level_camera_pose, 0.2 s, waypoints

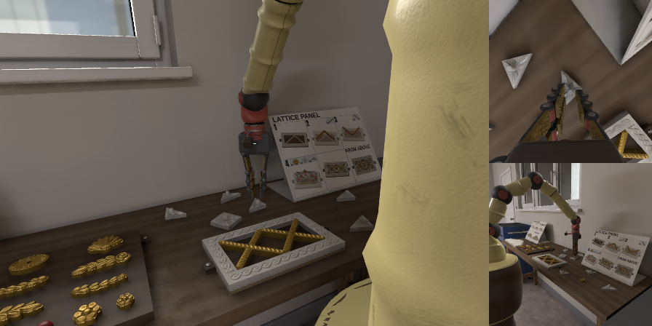R 24 302 758, 0 100 0, 97 0 -24, 19. Base. Camera 1160, -1 27 96, 100 5 0
R506576440500600500597500476019 B500500500

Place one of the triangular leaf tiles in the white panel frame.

R506577440500600500597500475028
